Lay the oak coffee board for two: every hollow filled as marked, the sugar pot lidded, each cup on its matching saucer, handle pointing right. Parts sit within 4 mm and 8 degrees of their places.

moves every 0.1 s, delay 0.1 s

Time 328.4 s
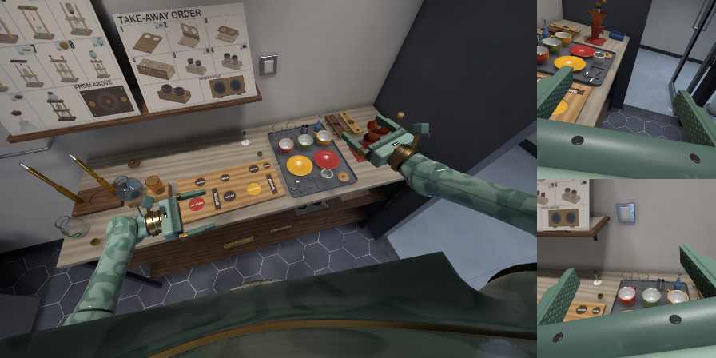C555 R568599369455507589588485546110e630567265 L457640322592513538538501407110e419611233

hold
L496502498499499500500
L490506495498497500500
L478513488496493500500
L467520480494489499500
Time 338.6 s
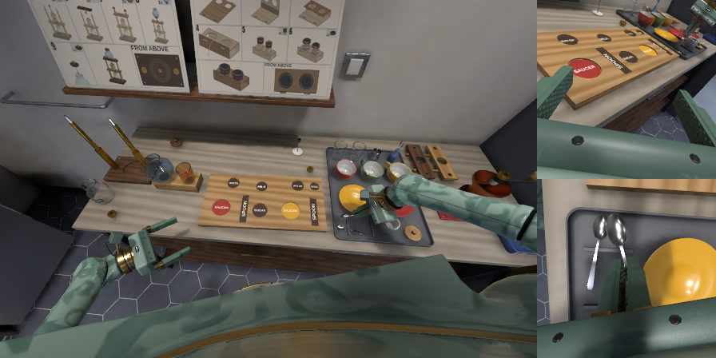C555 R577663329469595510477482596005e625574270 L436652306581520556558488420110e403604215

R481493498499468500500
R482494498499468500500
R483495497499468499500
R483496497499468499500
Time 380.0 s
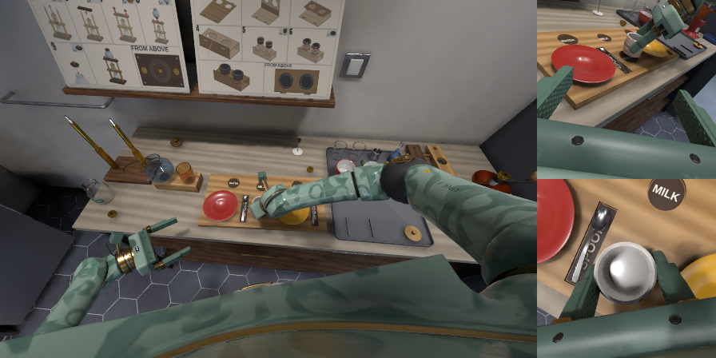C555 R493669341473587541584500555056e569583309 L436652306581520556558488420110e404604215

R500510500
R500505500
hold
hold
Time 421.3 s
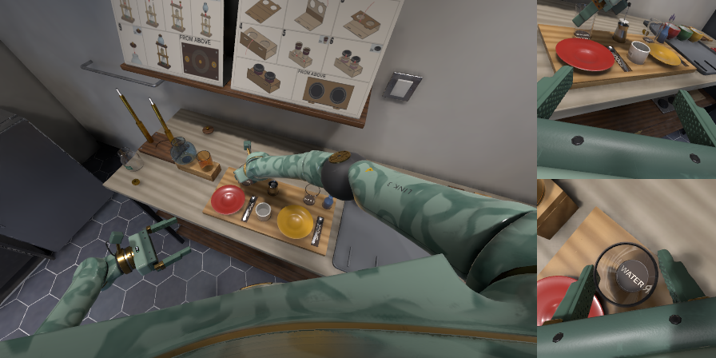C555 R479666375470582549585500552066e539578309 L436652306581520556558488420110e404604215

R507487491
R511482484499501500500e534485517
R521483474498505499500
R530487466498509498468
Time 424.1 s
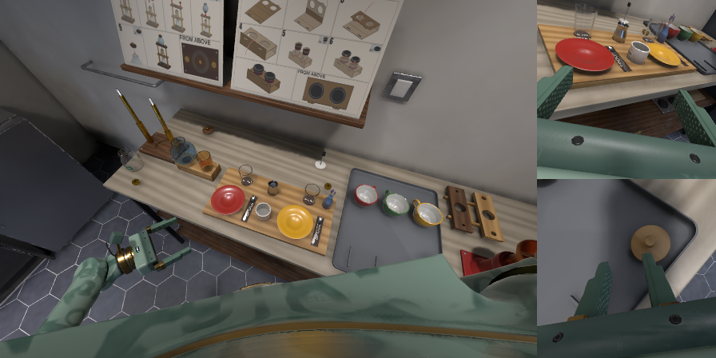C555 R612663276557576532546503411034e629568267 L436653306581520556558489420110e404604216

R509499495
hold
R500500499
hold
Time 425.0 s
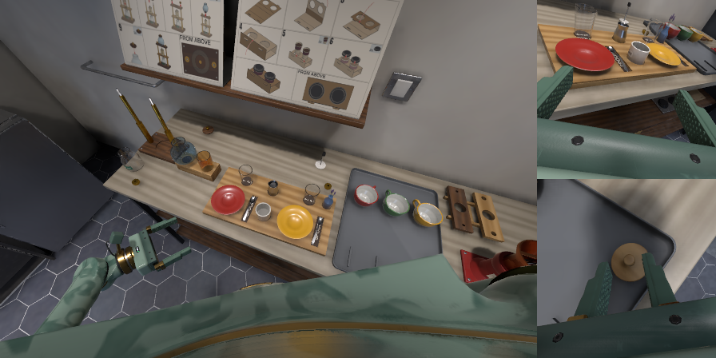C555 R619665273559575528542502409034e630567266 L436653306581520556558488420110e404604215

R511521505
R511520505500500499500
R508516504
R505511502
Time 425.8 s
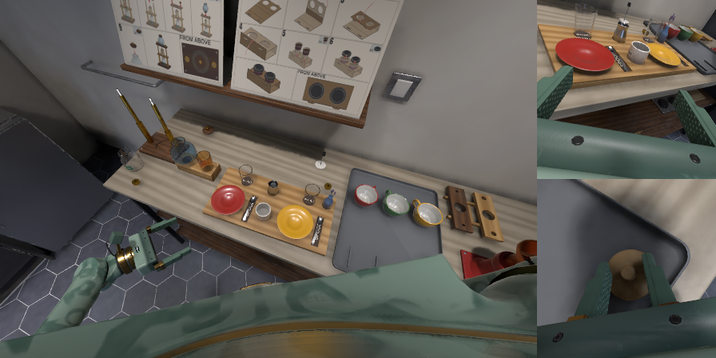C555 R624675275560575529542501409034e627572267 L436653306581520556558488420110e404604215

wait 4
R500500500500500500494
hold
hold
R498492501
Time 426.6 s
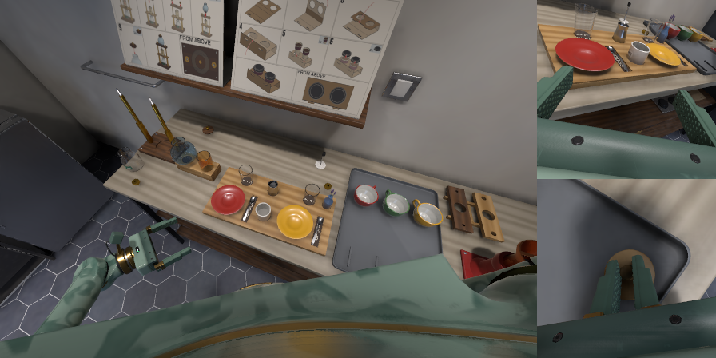C555 R624675275560575529542501409014e627572267 L436653306581520556558488420110e404604215

R493484505500499500500
R479478516500494500500e503491507
R463478528500488500500
R452481537500481500500
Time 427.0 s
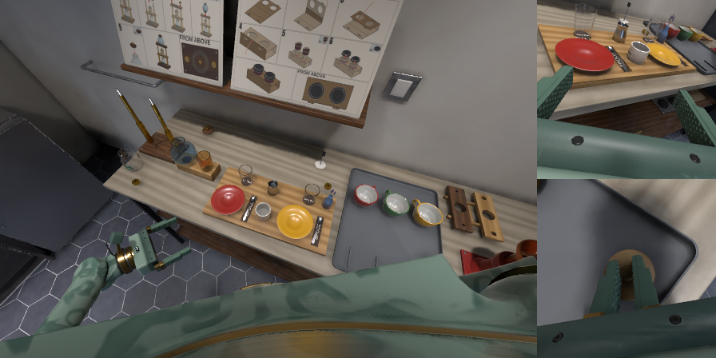C555 R618668280558575532547501412014e628569268 L436652306581520556558489420110e403604216

R447486540501476500500
R446491540501473500500
R447493538501473500500
R445494537500472501500
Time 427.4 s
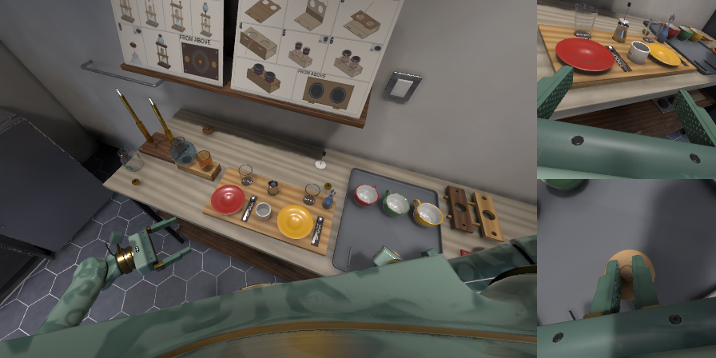C555 R596662296545575549573501432014e625572273 L436652306581520556558489420110e403604215

R444494534500471501500e485506521
R442493531500471501500e484504523
R442492528500472500500e484504523
R440491525500472500500e482503524
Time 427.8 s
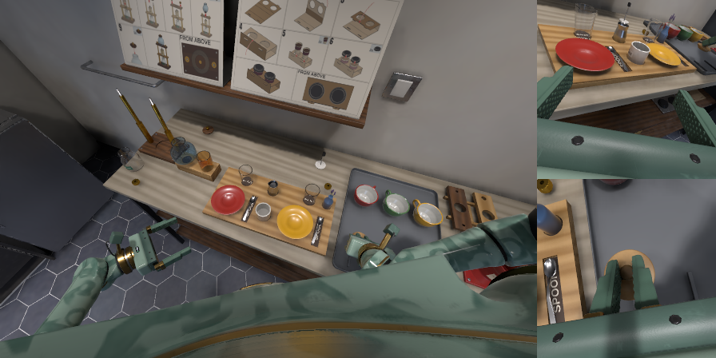C555 R570660311518575564596501471014e617576283 L436653306581520556558489420110e404604215

R440491523500472501500e481501525
R438490521500473501500e478500527
R437490520500474501500e475499529
R436491520500476500500e471498529
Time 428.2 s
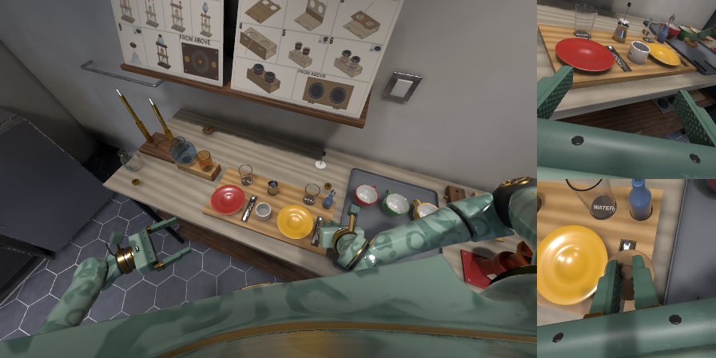C555 R547656319496575566600501505014e610576292 L436652306581520556558488420110e404604215

R436492520500477500500e467497530
R435494521500478501500e462496530
R437497521500480501500e459495528
R442500520500484500500
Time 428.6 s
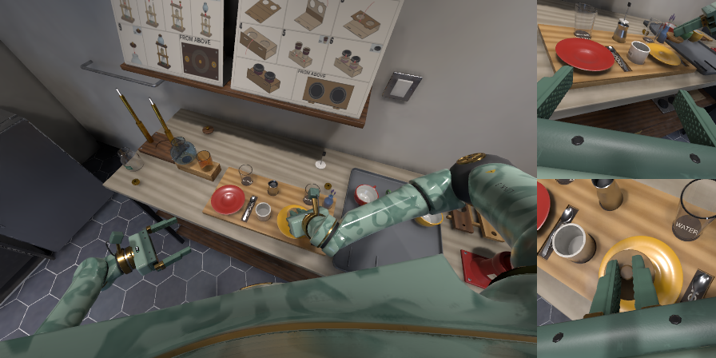C555 R520653328475575562593501537014e597575304 L436652306581520556558488420110e404604215

R450503517499488500500
R466503512499492500500
R480503508500495500500
R491502504
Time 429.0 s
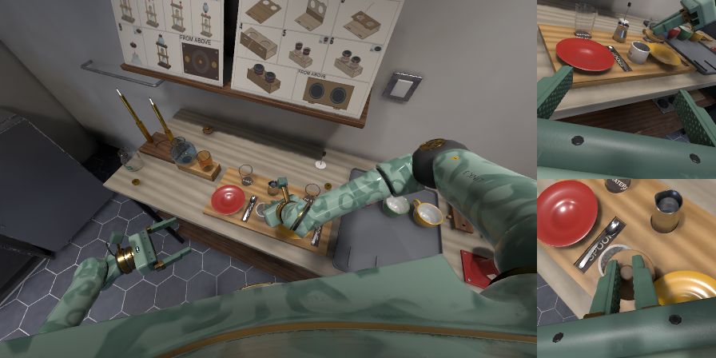C555 R502655334466575556586501552014e581574312 L436653306581520556558488420110e404604215

hold
hold
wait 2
R496501501
R492503503
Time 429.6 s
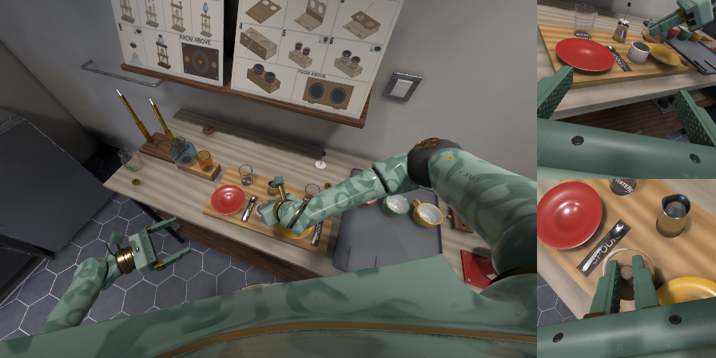C555 R500655335465575556585501552014e579574312 L436653306581520556558488420110e404604215

R489508505
R490513504
R494515502500500501500
R498513500
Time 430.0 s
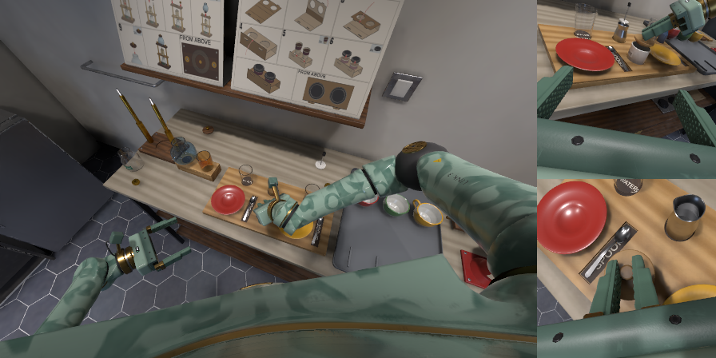C555 R496660337465575556585501552014e575576312 L436653306581520556558488420110e404604215

R500509500
R500505500
R500502500
hold
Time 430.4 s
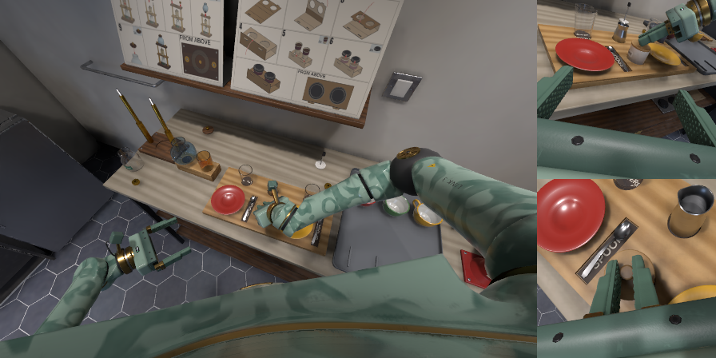C555 R496663337464575556585501552014e573579311 L436653306581520556558488420110e404604215

hold
R501500500500500500514
hold
hold
hold
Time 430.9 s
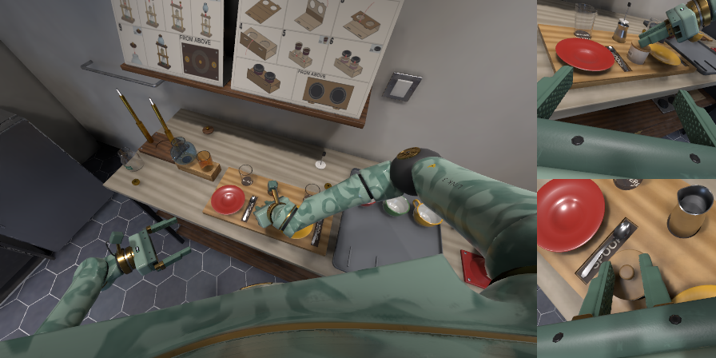C555 R496663337464575556585501552028e573579311 L436653306581520556558488420110e404604215

R501496499
R502489496
R504474496
R506456499500499500500e516473512
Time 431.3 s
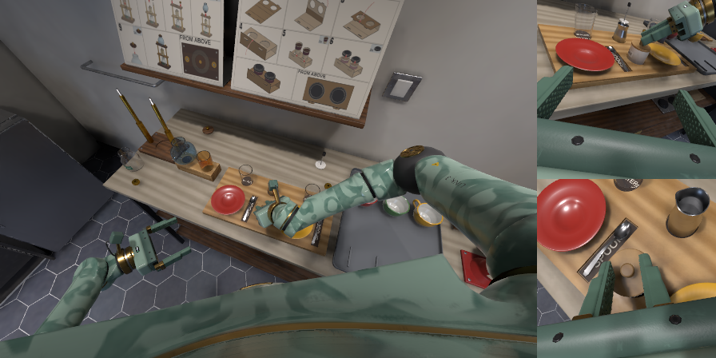C555 R497660336464575556585501552028e574578311 L436653306581520556558488420110e404604215

R512445500499498499540
R520443501499496499540
R532450498500495500540
R546462492500495500540
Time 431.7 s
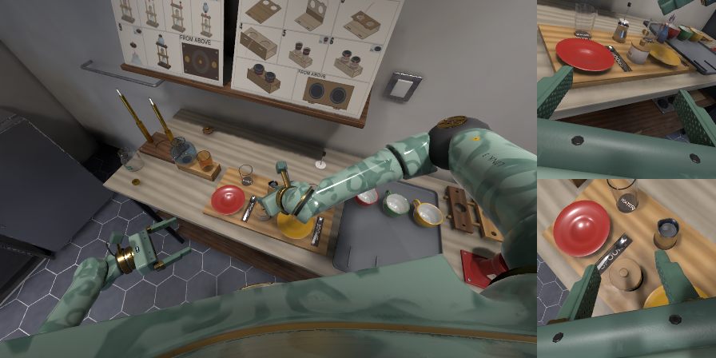C555 R503638336463575554583501556070e584565316 L436653306581520556558488420110e404604215

R556478488499494499533
R559494487499493499500
R560506487499491499500e557485459
R559516487499490499500e552493452
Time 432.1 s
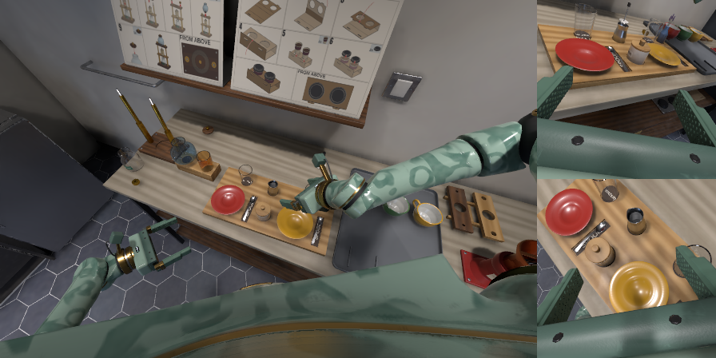C555 R525631331459576550578501563102e607553308 L436653306581520556558488420110e404604215

R559522487498489499500e543496451
R557525489499488499500e532493459
R555525494499487499500e521488472
R554526499499487498500
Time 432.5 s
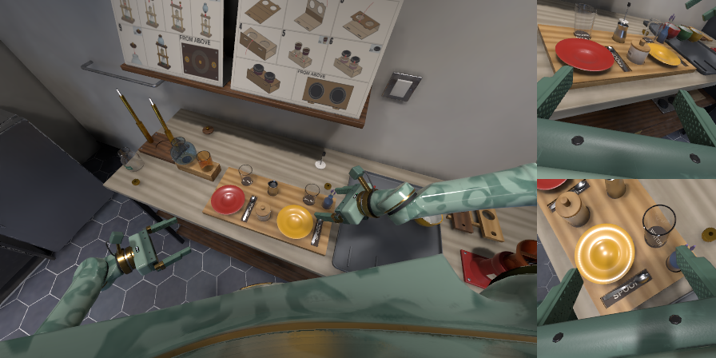C555 R549640326452577542566500575102e625550289 L436653306581520556558489420110e403604216

R552524506499486498500
R552522512498486498500
R551518520498485499500
R546516525499485499500e492506512
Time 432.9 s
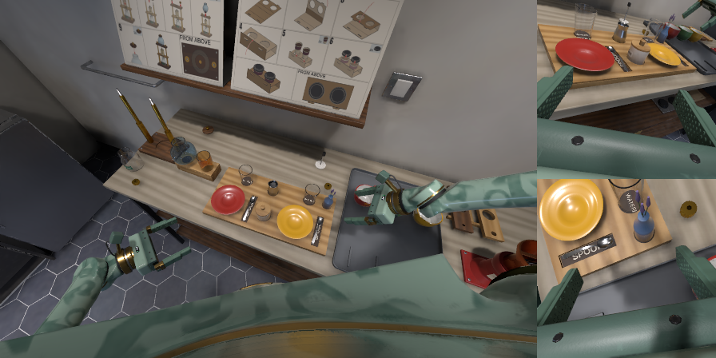C555 R572650329447579530549500587102e628546284 L436652306581520556558489420110e403604215

R543514529499486498500e490514512
R540512530499487498500e488520512
R535509529499489498500e486522513
R528507526499492498500e484521514
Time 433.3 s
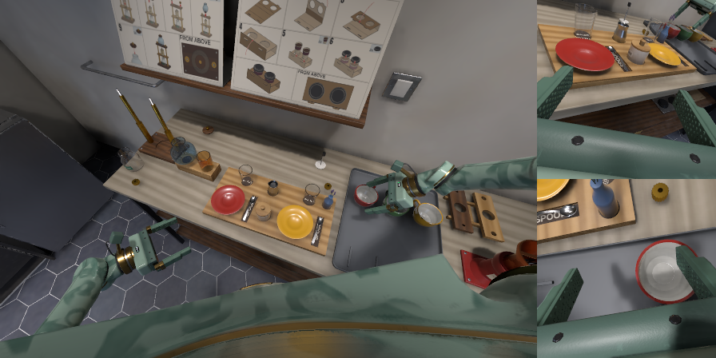C555 R590655341444581517530500595102e624551289 L436653306581520556558488420110e404604215

R520505521500495499500e484516514
R513503514500497499500e488510510
R507501507
hold
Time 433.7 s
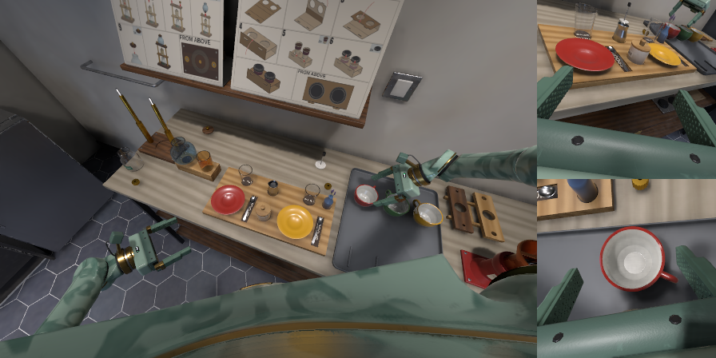C555 R598657349444582512523501597102e618558295 L436652306581520556558488420110e404604215

hold
hold
R497505501
R495511502
R491519502
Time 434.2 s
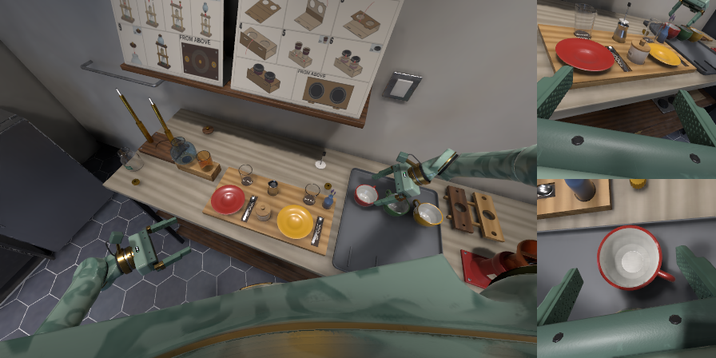C555 R597659349444582513523501597102e616560296 L436652306581520556558488420110e403604215

R488523503501500500500
R489523502
R491519502
R494513502
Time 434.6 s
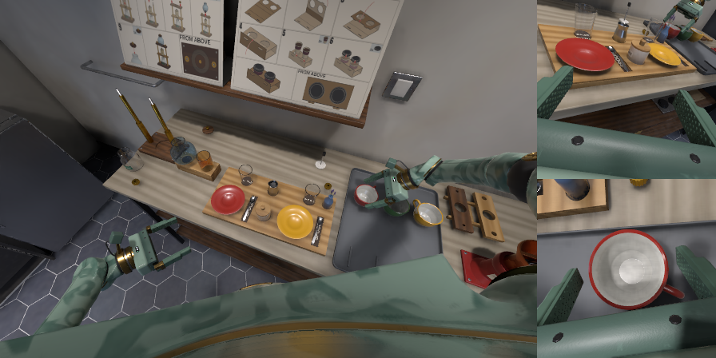C555 R593668350444582513523500597102e610569298 L436652306581520556558488420110e404604215

R497508501
R499503500
hold
R500499500500500500473
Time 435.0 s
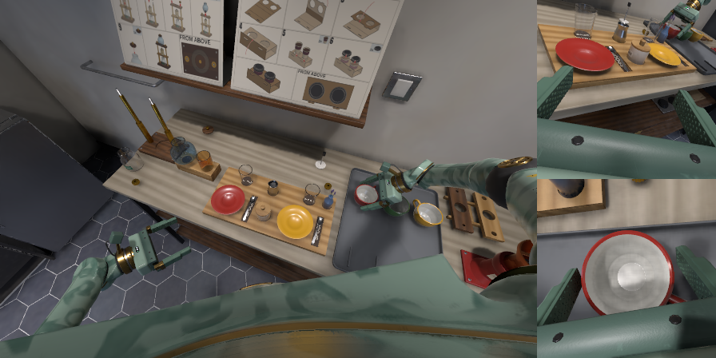C555 R592671350444582513523500597102e608571298 L436652306581520556558488420110e403604215

R500500500
hold
hold
hold
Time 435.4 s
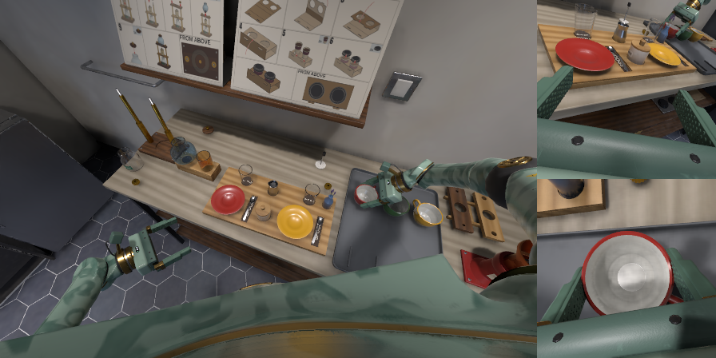C555 R592671351444582513523500597082e608571298 L436652306581520556558488420110e404604215

R500500500500500500493
R500500500500500500504
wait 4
R500494500
R500487499
R501472496
R501459491
R500449487500501500500
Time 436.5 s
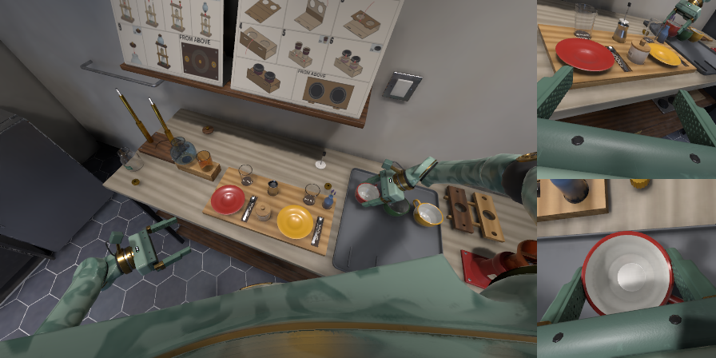C555 R592665350445582513523500597082e613565297 L436652306581520556558488420110e403604215

R498445484500502501500
R489446483499502501500e529464469
R479449482499502501500e524474467
R468453483500503501500e519481469
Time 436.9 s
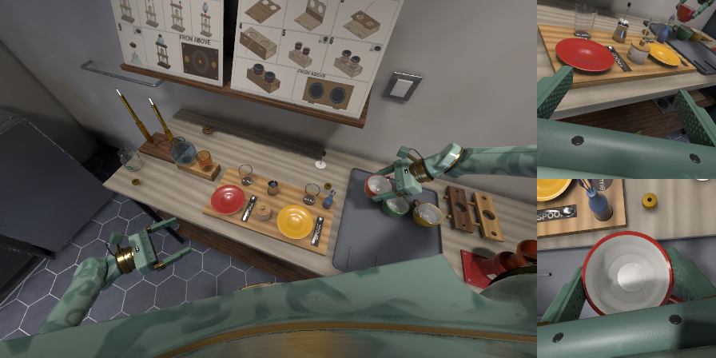C555 R590644344445582515526500597082e627547287 L436652306581520556558488420110e403604215

R460458485500504501500e513487476
R456465488500505501500
R455471491500505500500
R453476495500506500500
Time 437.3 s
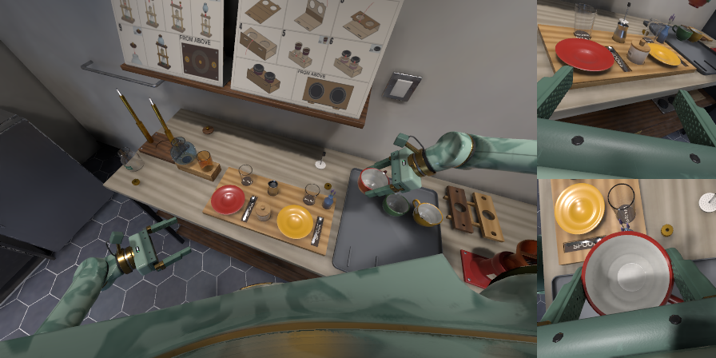C555 R575627338446582518531500595082e633541277 L436653306581520556558489420110e404604216

R453480500500506501500
R456485504499507501500
R458489507499507501500
R461492510500507500500
